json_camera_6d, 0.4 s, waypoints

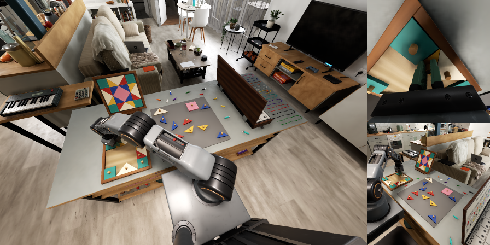R -420 129 775, 0 59 81, 22 -79 57, 12. Base. Camera 736, 0 -59 -81
{"arm": {"position": [-0.420, 0.129, 0.775], "rotation": [-0.976, -0.177, 0.123, 0.216, -0.791, 0.573], "gripper": 0.012}, "base": [0.000, 0.000, 0.000]}

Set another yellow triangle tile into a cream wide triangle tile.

{"arm": {"position": [-0.420, 0.130, 0.776], "rotation": [-0.976, -0.177, 0.123, 0.216, -0.791, 0.572], "gripper": 0.023}, "base": [0.000, 0.000, 0.000]}
